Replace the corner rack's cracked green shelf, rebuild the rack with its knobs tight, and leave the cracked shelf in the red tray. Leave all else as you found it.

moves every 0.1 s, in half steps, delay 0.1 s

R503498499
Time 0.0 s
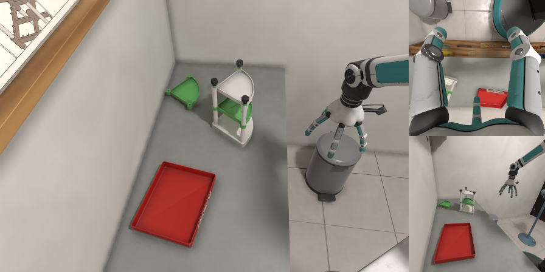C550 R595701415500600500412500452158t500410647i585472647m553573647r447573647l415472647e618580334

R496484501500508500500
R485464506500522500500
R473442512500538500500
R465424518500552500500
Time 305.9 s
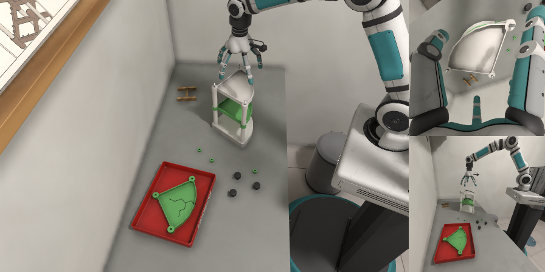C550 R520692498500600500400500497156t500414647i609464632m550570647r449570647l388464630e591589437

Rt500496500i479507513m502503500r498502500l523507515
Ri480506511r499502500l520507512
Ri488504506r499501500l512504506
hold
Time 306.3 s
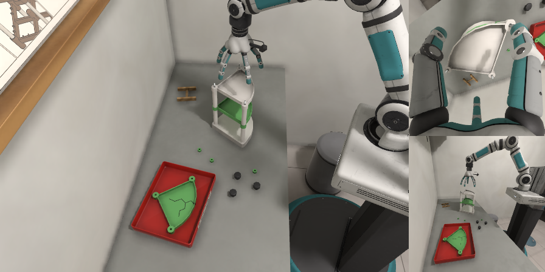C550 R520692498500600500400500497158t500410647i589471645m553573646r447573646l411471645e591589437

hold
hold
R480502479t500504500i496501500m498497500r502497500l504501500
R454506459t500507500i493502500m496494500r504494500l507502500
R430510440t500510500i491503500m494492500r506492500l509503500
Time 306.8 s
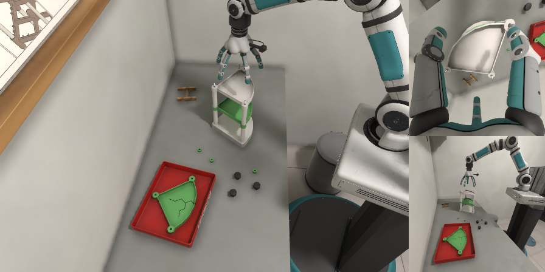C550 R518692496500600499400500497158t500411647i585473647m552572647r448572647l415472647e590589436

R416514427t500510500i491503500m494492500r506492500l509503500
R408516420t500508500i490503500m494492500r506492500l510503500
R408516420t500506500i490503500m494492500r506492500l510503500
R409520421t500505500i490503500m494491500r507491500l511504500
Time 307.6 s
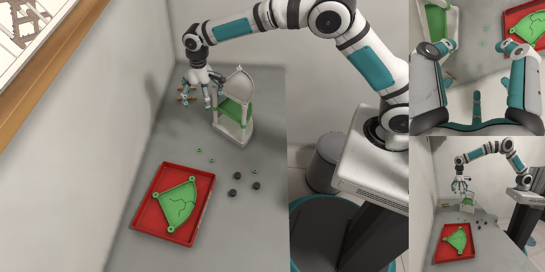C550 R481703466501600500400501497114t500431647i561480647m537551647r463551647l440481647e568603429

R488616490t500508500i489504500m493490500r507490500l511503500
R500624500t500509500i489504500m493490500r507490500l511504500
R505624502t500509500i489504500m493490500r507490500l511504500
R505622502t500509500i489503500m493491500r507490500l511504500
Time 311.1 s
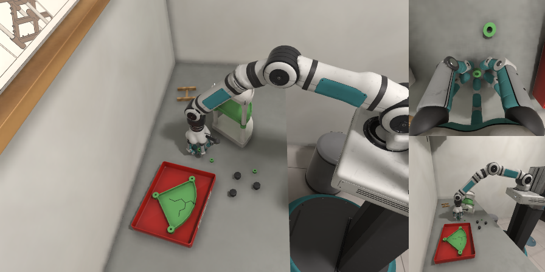C550 R476777462500600500400500498030t500477646i522493646m513518646r487518646l479493646e547645435

Rt500506500i494502500m496495500r504495500l506502500
Rt500510500i491503500m494492500r505493500l509503500
R503502501t500505500i496502500m497496500r503496500l504501500
Rt500505500i495502500m497496500r503496500l505501500
Rt500502499i498501499m498497499r502498499l503501499
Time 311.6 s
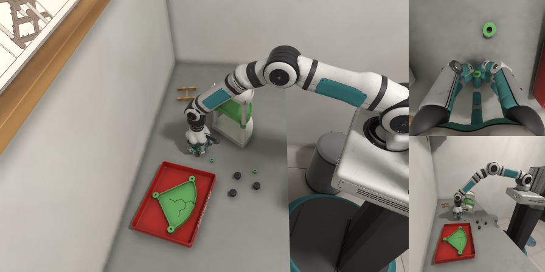C550 R476777462500600500400500498016t500485647i515495647m509513647r490514647l485495647e547645435

Rt500506496i492502495m495493495r505493495l508503495
Rt500510494i487504492m491488491r508488492l513504492
Rt500511494i487504492m491488491r508488491l514505491
hold
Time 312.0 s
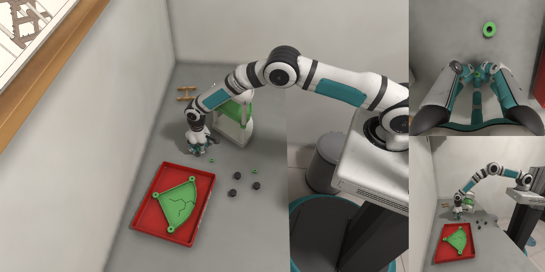C550 R476777462500600500400500498013t500485646i513495646m508512646r492512646l486495646e547646435

Rt500510495i489504493l513504492
hold
hold
R503488501
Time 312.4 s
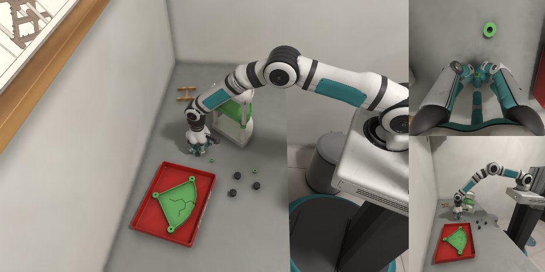C550 R476777462500600500400500498012t500486646i512496645m508511646r492513646l486496646e547646435

R503474501i489505494r506487493
R502448499
R502424499
R503396501
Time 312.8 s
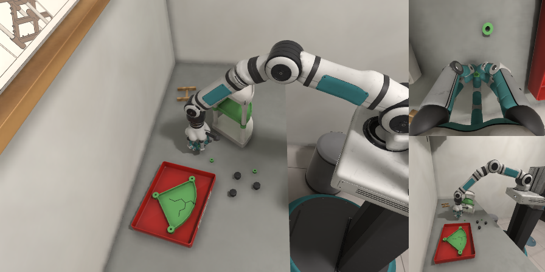C550 R476769462500600500400500498012t500486646i512496646m508511646r492512646l486495646e548641435

R503378501
R503366501
R504366503
R507366510
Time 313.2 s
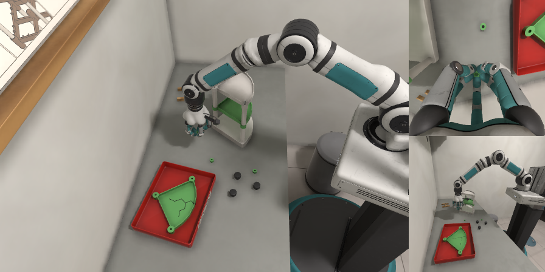C550 R476743462499600501400499498012t500486646i512496646m508511646r491512646l486495646e554624432

R516370521
R529378539
R543390556
R553402574
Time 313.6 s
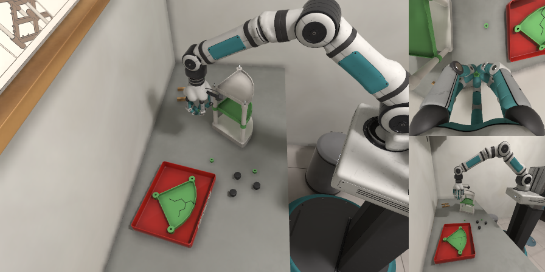C550 R481716468499600500400499498012t500486646i512496646m508511646r491512646l486495646e563609431

R560418584
R569442592499500498500
R576462600t500510494i490504493m493488492r506487491
R579478607
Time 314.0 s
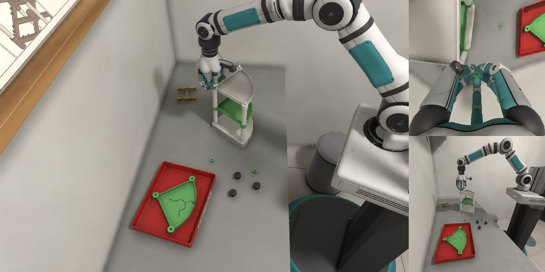C550 R494701486500600500400500497012t500486646i512496646m508511646r491512646l486495646e574600436

R580488609
R579490607
R575490603
R568492591
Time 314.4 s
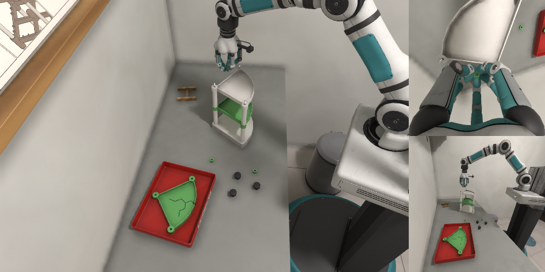C550 R511698510500600499400500497012t500486646i513496645m508511646r491512645l486495646e581599445

R559494577
R544494558
R529496539
R515496519i491504495m494488493l513505492
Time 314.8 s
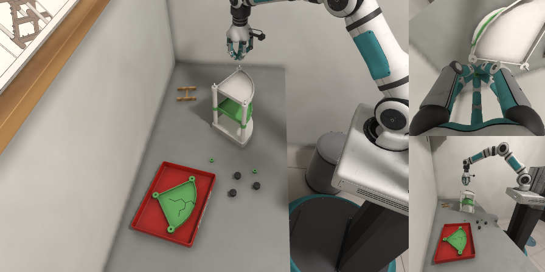C550 R523697525500600499400500497012t500486646i513496645m508511646r491512645l486495646e586601452

hold
hold
hold
hold
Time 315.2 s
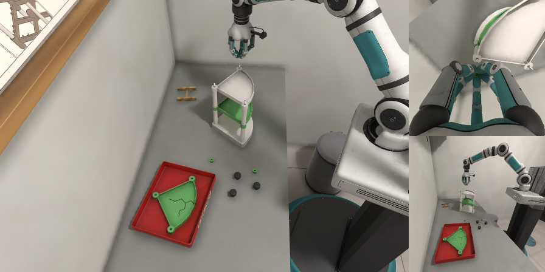C550 R524697527500600500400500497012t500486646i513496645m508511646r491512645l486496646e587601453

hold
R503498496
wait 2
R502500499
hold
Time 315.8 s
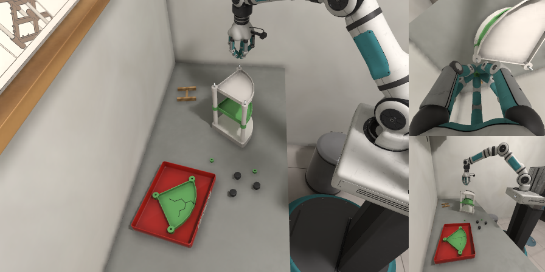C550 R524697526500600500400500497012t500486646i513496645m508511646r491512645l486496646e587601453

hold
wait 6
R502518499t500511494m492489492r506488493
R502538499
R502542499
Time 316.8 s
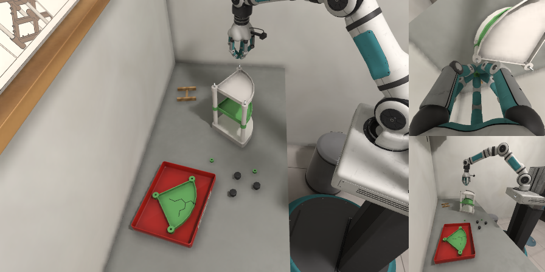C550 R524699526500600500400500497012t500486646i513496645m508511646r491512645l486496646e586602453

R502532499
R502522499
R502514499
R502510499
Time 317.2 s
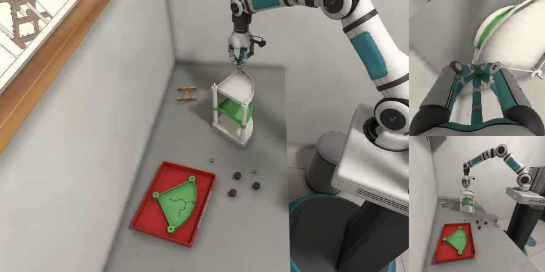C550 R524707526500600500400500497012t500486646i513496645m508511646r491512646l486496646e585604455

R502508499
R502504499
hold
hold
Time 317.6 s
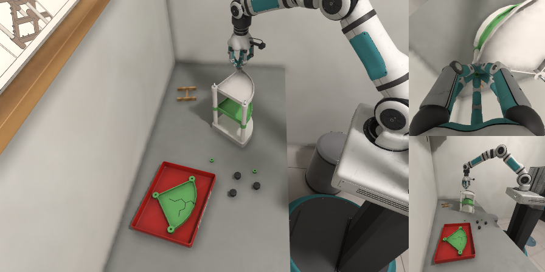C550 R524709526500600500400500498012t500486646i513496645m508511646r491512646l486496646e584605455

R504508498
R502516499
R502518499
R502514499
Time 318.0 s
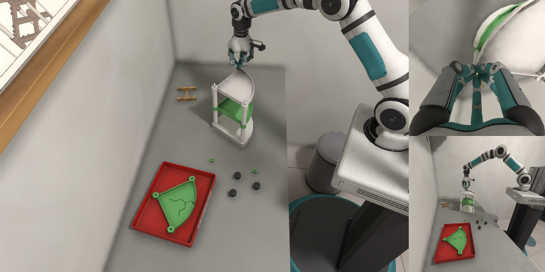C550 R524711526500600500400500498012t500486646i513496645m508511646r491512646l486496646e584605456

R502508499
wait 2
Rt500506497i496502498m497494497r503494497l507502496
Rt500501500i499500500m500499500r500499500l501500500
Rt500499500i501500500m500501500r500501500l499500500
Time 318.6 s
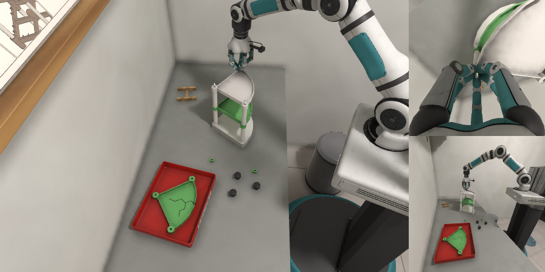C550 R523712526500600500400500498013t500486646i513496645m508511646r491512646l486495646e584606456

Rm500501500r499501500
Rt500499499i501500499m501501499l499500499
R504496498i501500500m501501500r499501500
R504474498t500495500i505499500m504505500r497504500l495499500
R500448496t500493500i507498501m505506501r496505500l494498500
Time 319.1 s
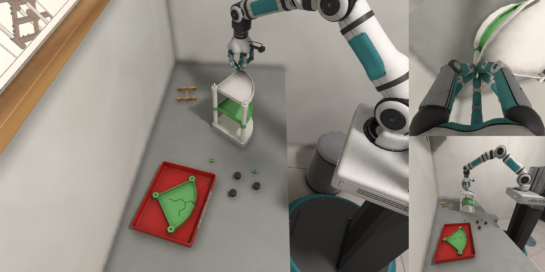C550 R524712526500600500400500497017t500484646i515495645m509513645r490514646l484495646e584606456

R494438480m504505501l495498501
R486446460
R472464425
R458482395
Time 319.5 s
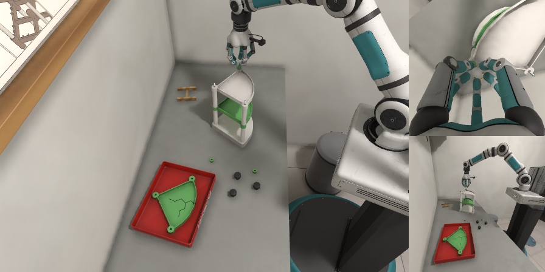C550 R522702522500600500400500498030t500477646i521493646m513518646r487518646l479493646e586601452

R453494380
R453500380
R453504380
R454508382
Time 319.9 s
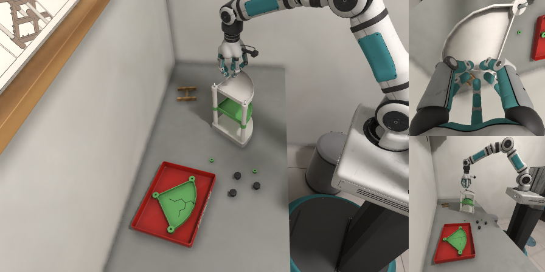C550 R512700498500600500400500498030t500477646i521493646m513518646r486519646l479493646e584594440

R456520383
R456532387
R460550394
R461566401
